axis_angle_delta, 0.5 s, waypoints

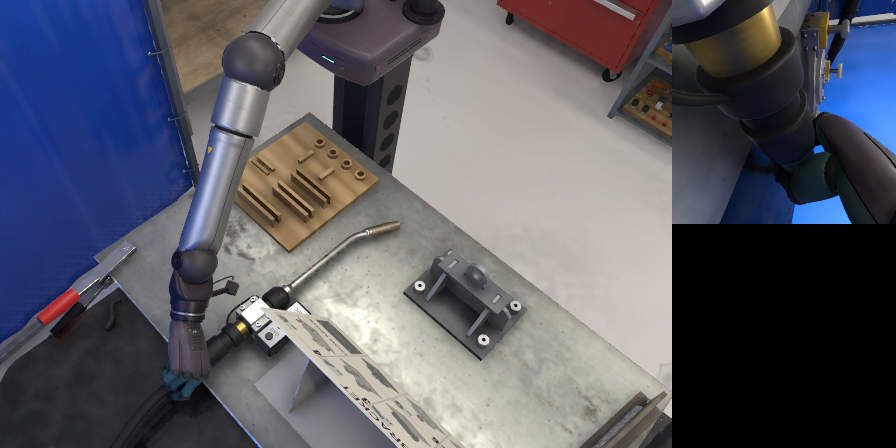R 783 314 29, 69 -13 -71, 19 98 1, 0, tips 16 45 120, 18 54 125, 5 50 121, -10 43 55, -22 42 51. Base. Camera 848 745 1072, -42 -37 -83, -70 72 3

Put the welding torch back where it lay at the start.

position: -0.3 -0.1 -0.5; rotation: -0.46 0.85 0.25 0.4; thumb: 0.3 2.2 -1.1; index: 0.2 -1.8 -0.8; middle: 0.0 -0.7 -0.4; ring: 0.0 0.0 0.0; little: 0.1 0.0 0.0
base: 0.0 0.0 0.0
